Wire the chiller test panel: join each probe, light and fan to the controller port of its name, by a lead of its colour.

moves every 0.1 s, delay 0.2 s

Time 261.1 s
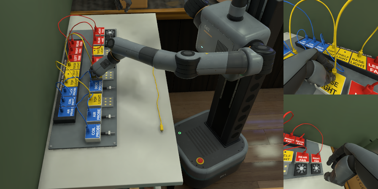C548 R476707588489599509417486553019t517529624i525564625m506565625r487540567e560687635 L442751512461582541563492577000t516459623i525438628m506459619r487458557e543687458

Lt500515501i500498497m500479506r500501506
R501500498 L501499498t500513501i500498497m500484505r500500505
R502504490503498500500 L503497496t500505501m500487504
R503508479506496500500e488484498 L505492493499501499500t500500501m500489503
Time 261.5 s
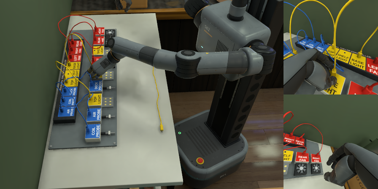C548 R477707588489599509417486553019t517529624i525564625m506565625r487540567e560687635 L442750512460582541563493577017t517472623i525435624m506441623r487460565e543687457

R506511468508493499500e480478496 L507483490498501498500t500498500i500501500m500495501
R509513460510492499500 L508474487497500498500i500501501m500502500
R510515456511491500500 L508466487495500497500m500504499
R510517454512490500500 L508461488493501495500m500504499
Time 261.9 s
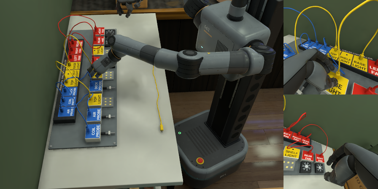C548 R479711576489597520412481544019t517529624i525564625m506565625r487540567e551678633 L445743508462584539563493577021t517471624i525435624m506432626r487459567e545682452

R510518452512489499500 L508458488491501494500
R511518451512489499500 L509458486490501493500
R512518452513490499500e442471448 L510459484489501493500
R512518453513490499500e447474439 L512461481488501492500
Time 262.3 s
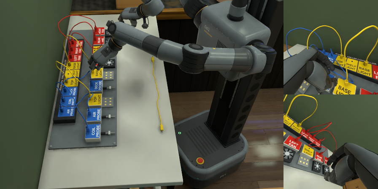C548 R483719556485593535407475526019t517529624i525564625m506565625r487540567e528666620 L449726502470591529564497577019t517471624i525435624m506436625r487459567e547671450

R513518454512490499500e456476432 L516464475487501491500
R514519455511490499500e467476426 L520468471486501491500
R513518459511490500500e478477427 L524475466486501491500
R512516465510491500500e489481434 L525482463487501491500
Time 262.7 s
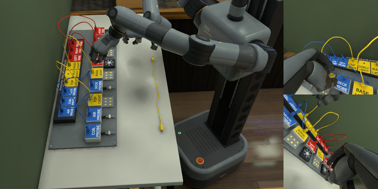C548 R488727537480585549404473507019t517529624i525564625m506565625r487540567e509655591 L456710492482598512565503576019t517471624i525435624m506436625r487459567e551662449

R510512474507493499500e498485449 L522489467490501492500
R507509482504496499500e502488464 L518494475492501494500
R504505492502498499500e502494482 L510498488
hold
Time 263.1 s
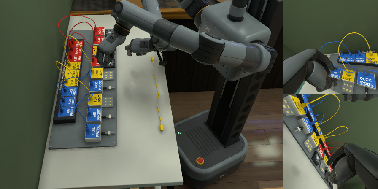C548 R492732525475579556404473495019t517529624i525564625m506565625r487540567e506648568 L466705477493600497567507574019t517471624i525435624m506436625r487459567e556656442

hold
hold
R500500499 L500500499 B500500499
B497500491
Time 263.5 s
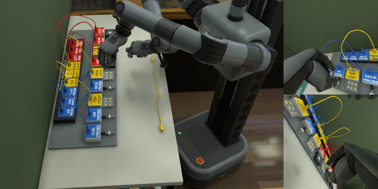C548 R493733525475578557404474494019t517529624i525564625m506565625r487540567e506647567 L467705477494600496567507574019t517471624i525435624m506436625r487459567e557656441

B491500477
R501499502 B484501459
L502498505 B479501444
R502499504 B475502435
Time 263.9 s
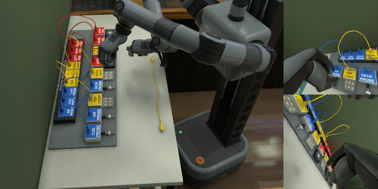C548 R496733532478578558403474499019t517529624i525564625m506565625r487540567e512647574 L467705486494600497571506570019t517471624i525435624m506436625r487459567e555656446

L501499503 B473502431
R501500500 B472502430
B473502435
B476501442
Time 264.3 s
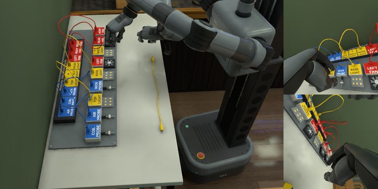C548 R510733561491579561405474519019t517529624i525564625m506565625r487540567e535647598 L473705521493600498584507554019t517471624i525435624m506436625r487459567e550656464

B481501453
L499500498 B487501467
R498500498 L498501497 B493500483
R497500498 L498501497
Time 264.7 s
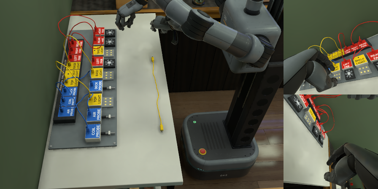C548 R525732579499579562409474533019t517529624i525564625m506565625r487540567e554647612 L482704545493600499591507540019t517471624i525435624m506436625r487459567e550656477

R498500497 L498501497
hold
hold
hold
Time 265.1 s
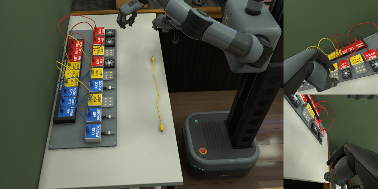C548 R525733578500578562409474533019t517529624i525564625m506565625r487540567e555647612 L482705545493600499591507540019t517471624i525435624m506436625r487459567e550656477

R501503494501499499500e497496488 L503499488497500500500 B500500500
R500506487503497498500e494492475 L505499474494500499500
R500508482505496498500e493491466 L508500460491501498500
R500509480505496498500e493494464 L510502453489501498500
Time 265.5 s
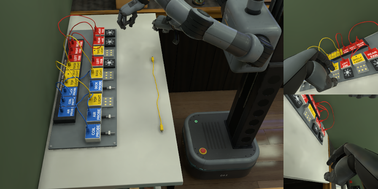C548 R525734576500577563408475531019t517529624i525564625m506565625r487540567e554646607 L483704540493600494591508540019t517471624i525435624m506436625r487459567e551654473

R501510482504496498500e493499469 L512504451489501498500
R501509485504496498500e492503474 L512505452489501498500
R501509486504496498500e495502474 L512507453489501498500
R501509486503496498500e498499472 L512509453489500498500
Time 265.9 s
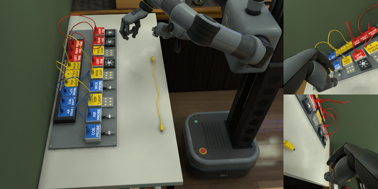C548 R525738569498573569406475523019t517529624i525564625m506565625r487540567e550645593 L488706519496598479592512536019t517471624i525435624m506436625r487459567e555652460

R500508487503497498500e499500476 L512511452490500498500
R500507488503497499500e497504481 L512512452490500498500
R500507489503497499500 L513515454490501497500
R500507489503497498500 L513516455490501498500
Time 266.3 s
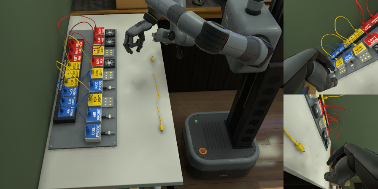C548 R525741563496569572404477517019t517529624i525564625m506565625r487540567e549646582 L494710498498594465593514534019t517471624i525435624m506436625r487459567e560651447

R500507490502498498500 L513517455490500498500
R500507491502498499500 L514517455489500498500
R499506491502497499500 L514519456489501498500
R499506492502497499500 L514521457490501498500
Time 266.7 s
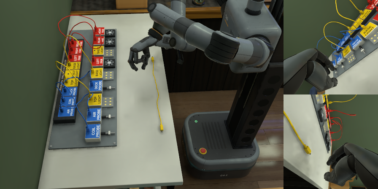C548 R525744559495566575403478513019t517529624i525564625m506565625r487540567e547649577 L500717478501587451594516530019t517471624i525435624m506436625r487459567e567652436

R498506492502498499500 L516522458490501498500
R496506491502498499500 L518524459490500498500
R493506490502498499500 L519526461490500498500
R490505490502498499500 L521528464490501498500
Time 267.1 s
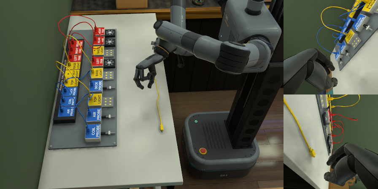C548 R524747555494564577403480509019t517529624i525564625m506565625r487540567e546651572 L507727459502579439595517526019t517471624i525435624m506436625r487459567e574655427

R488505490502499499500 L524531467490501498500e508507490
R487506489502499499500 L526533471490500498500
R487506490501498499500 L522532478490500498500
R489506492501498500500 L517531484491501498500
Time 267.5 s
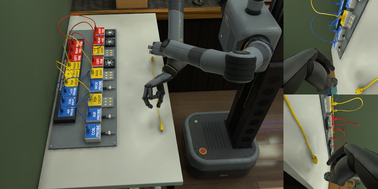C548 R519749550493561579402481507019t517529624i525564625m506565625r487540567e545655568 L517739444504569428596518523019t517471624i525435624m506436625r487459567e578659422

R493505496501499500500 L511526491493501499500
R497504498 L506519496496500499500
R499502499 L503510499
L501503500
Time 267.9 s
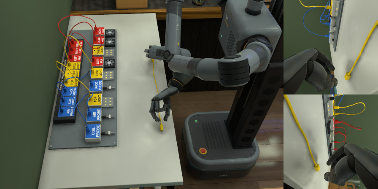C548 R516751548492560580402481505019t517529624i525564625m506565625r487540567e545657566 L523750439504561421596519520019t517471624i525435624m506436625r487459567e573663423

hold
hold
R500504500 L500503500
R499508500500499500500 L500507499500501500500
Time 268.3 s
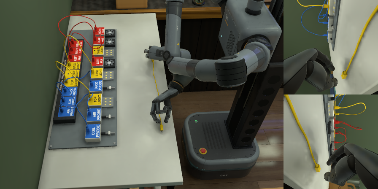C548 R516751548492560579402481505019t517529624i525564625m506565625r487540567e545657566 L523751439505561421596518520019t517471624i525435624m506436625r487459567e572664423

R499511500 L500511499
R499512499 L500513499
R500512500 L501513499
R500510500 L500510499
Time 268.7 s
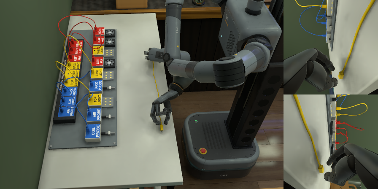C548 R516756548491560579402481504019t517529624i525564625m506565625r487540567e544660564 L523755439504561421596518519019t517471624i525435624m506436625r487459567e570666424

R500508500 L500508500
R500506500t500504500i500497500m500497500 L501506501t500498500i500501500m500503500
R500504500t500506500i500495500m500494500 L500504500t500496500i500504500m500505500
R501503500t501506500 L500502500t500496500m500505500
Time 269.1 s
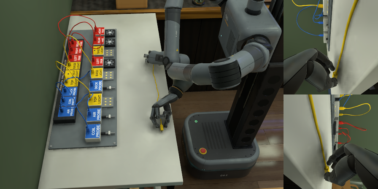C548 R515759548491560580402481504018t516530624i525564625m506564625r487540567e543663563 L523759439504561421596518519018t517471624i525436624m506436625r487459567e568668425

Rt500506500i499494500m500494500 Lt500495500i500504500m500505500
Rt500506500i499493500m500494500 Lt500496500i500505500m500505500
Rt500506500i499491499m500494500 Lt500496500m500505500
Rt500502499i500494498m500499499 Lt500496500i499506500m500505500
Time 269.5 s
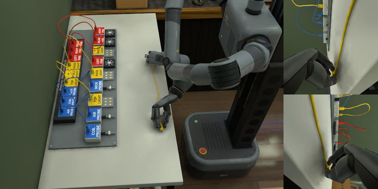C548 R515759547491560579402480504007t516536624i525562626m506556625r487540567e543663563 L523759439504561421596519519009t517466624i525438625m506443625r487459567e568668425

R500504502t501506497i499493497m500499498r500500499 Lt500499499i500503499m500501499
Rt501510496i499491497m500498498r500500497 Lt501495498i500505498m500501499r500500499
Rt502511496i499490497m500497499 Lt501491497i499506497m500502498r500500497
Rr500500497 Lt501490497i499508497m500503498
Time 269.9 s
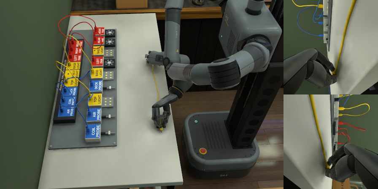C548 R515759548490560579402480503004t516538623i525562626m506554624r487541566e543663563 L523759439503561420596519519005t517465623i525439625m506446624r487459567e568668425

R501501501r500500497 L501500500r500500497
R501498501m500499500r500500497 L500497500m500502500r500500497
R501493501r500500497 L500491500r500500497
R501487501t501508498m500501501r500500497 L500486500t502495499i499507498m500498501r500500497
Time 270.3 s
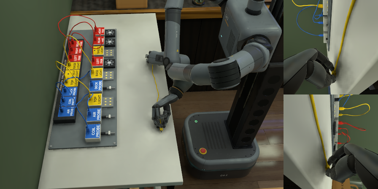C548 R516759548491560579402481503002t516539623i525562626m506552623r487541562e543663563 L523759439504561421596518519002t516463623i525439625m506448623r487459563e568668425

R501482500t502506498m500502500 L501481500r500500497
R500480500r500501498 L501481500
R500486500t502507498i499491497m500501500 L500487500i500506498m500501499r500499498
Ri499492498m500499500r500501499 Lt501497499i500504499m500501500
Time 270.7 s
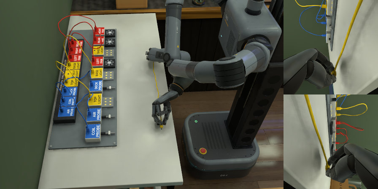C548 R516752548491560579402481504003t516538623i525561626m506553623r487541559e545658565 L523752439504561421596518519004t516463623i525440625m506447624r487459559e572664423

Rt502505499i499494498m500499500 Lr500499500
Rr500500501 Lr500500501
hold
Rm500501500r500500502
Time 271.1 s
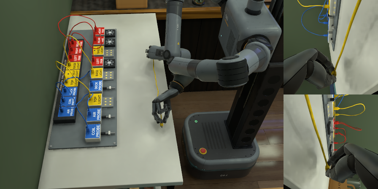C548 R516751548491560579402481504003t516537624i525561626m506553623r487542558e545657566 L523751439504561421596518519004t516464623i525439625m506447624r487458559e573663423

hold
R500501500 L500500499
hold
hold
hold
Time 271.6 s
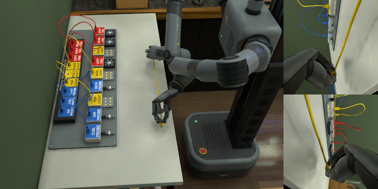C548 R516751548491560579402481504004t516537624i525561625m506554623r487542560e545657566 L523751438504561421596518519004t516464623i525440625m506448624r487458559e573663422

R497493502496501501500t502508498i499493498m500499500 L496493505503498502500t502494498i500505498r500500501
R494485504492502501500t503514495i499490497m500496498 L491485510507496505500t502488496i499508497m500503498
R490479507488503502500t504521492i499487496m500493497r500500499 L486478515510494507500t503481493i499511496m500506496r500500499
R488476510486504502500t504521492i499486495m500494497r500501498 L483475518512492508500t503479492i499513496m500507496r500499498
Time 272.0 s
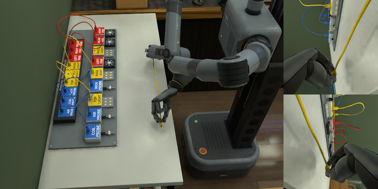C548 R514748548492564576402481506003t516538624i525561626m506552623r487542560e545654570 L521748440504565424595520523003t516463623i525440625m506448623r487458560e574662422

R486474511485504502500t504523490i499482493m500495497 L482474521513492508500t504476490i499516494m500506497
R485475511485504502500t505526488i498479492m500493496r500501498 L481475522514492508500t506474488i498519492m500507496r500499498
R485476512485505503500t506528487i498478491m500493496 L481476524514492509500t506475488
R484477512485505503500m500493496 L482477525513492509500t506475488i498521492m500508496
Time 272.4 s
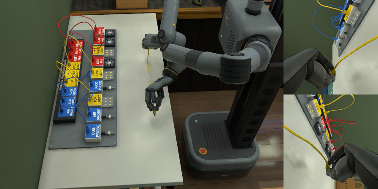C548 R509739552494578563403480515000t515540623i525562626m506549621r486543558e548647581 L515739448504577436590525536000t515460622i525438625m506452621r487458558e575660423

R483478513484504502500m500493496r500500499 L483478526513492508500
R483478513484504502500i498477491 L482479527514492508500
R483479513485504503500 L482480528514492509500
R482481513485505503500 L483480529514492509500t507472487i498523491m500508496
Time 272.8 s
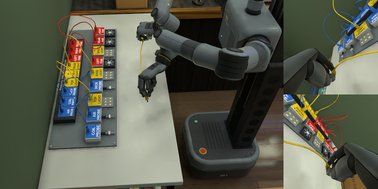C548 R501729557494591541405482527000t515541623i525562626m506548621r486543556e554643603 L505729461499589455579528554000t515460622i525439625m506453621r486457557e571658427

R481482513485505503500 L483482531514492508500t507468483i498525489m500510494
R480483513485504502500 L482483532514492508500t508465480i498527488m500512493
R479485513485504502500 L481484534514492509500t508463479i498528487m500512492
R479486513485504503500 L481485535513492509500m500512492
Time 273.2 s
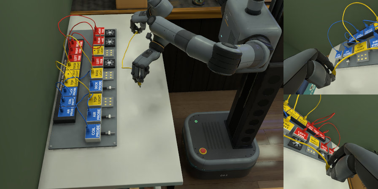C548 R493721562493598520408485537000t515541623i525562626m506548621r486543556e560644616 L497721475492596474568525569000t515460622i525439625m506454621r486457557e566657433

R479487512484505503500 L480487536513492508500i498529487m500512492e484499523
R479489512484505503500 L478489536514492508500e485499524
R478492513485504503500t507525488i498478491m500494497 L476491537514492509500
R478494513485504502500t506518493i498482493m500497499 L475493536514492509500t509463478i498530486m500513492
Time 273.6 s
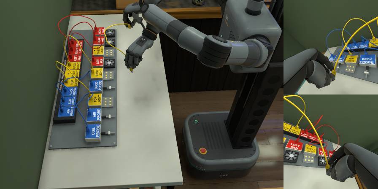C548 R484716566490599498412492546000t515541623i525562626m506548621r486543556e564648625 L488715491482598491556518581000t515459622i525439626m506454621r486457557e559657443

R481497510487504502500 L476496531512493507500
R485498507490503502500 L480498523509495506500
R492499503 L489500512
R498499501
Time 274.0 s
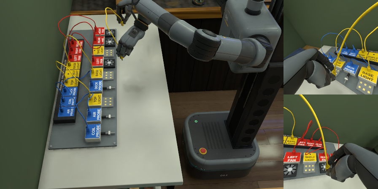C548 R475714570486597480414499552000t516540623i525561626m506548621r486543556e566652630 L477714505471596505545509589000t516460622i525439626m506455621r486457557e553660452

R501499499500500501500 L501499500501500501500t508467483i498527488m500510494r500500499
Lt507474488i498523490m500506496r500499498
L500500500500500500500t506481493i498520493m500503498
Lt505483494i498519493m500502499
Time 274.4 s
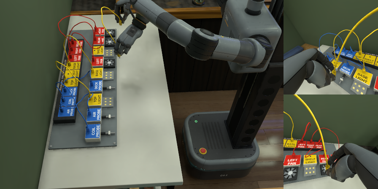C548 R475714570485597479415498552000t516540623i525561626m506548621r486543556e566652631 L476713505469595506545509589000t516460623i525439626m506455621r486457556e552660453

Lt505482493r500500501 B508500500
B522500500
B537500500
B544500499
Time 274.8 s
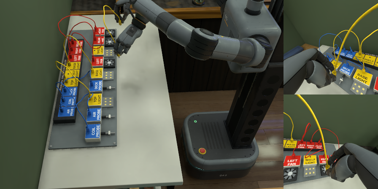C548 R472713570485596479415498552000t516540623i525561626m506548621r486543556e562652631 L474712505469595506545509589000t517462623i525440626m506455621r486456556e548660453

R494504500 B543500499
R500500500500500499500 B535500499
R505496500 B520500500
hold
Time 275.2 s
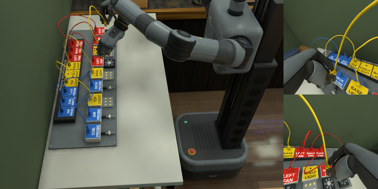C548 R452715569486597479415499552000t516540623i525561626m506548621r486543556e544652629 L453715504470595506545508589000t517462623i525440626m506455622r486456556e531660452

hold
hold
hold
hold
